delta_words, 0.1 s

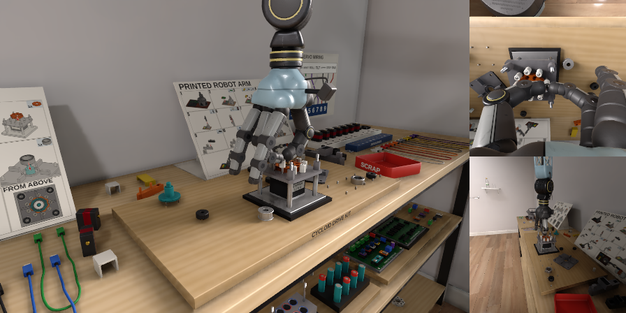R 93 171 546, 0 100 -1, -80 0 -59, 4, tips 0 -15 158, 30 97 176, 0 12 161, -30 95 176. Camera 293, 0 29 96, 100 1 0

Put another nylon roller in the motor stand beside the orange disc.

R down 2 close 4t500508496i500500500m500489493r500500500
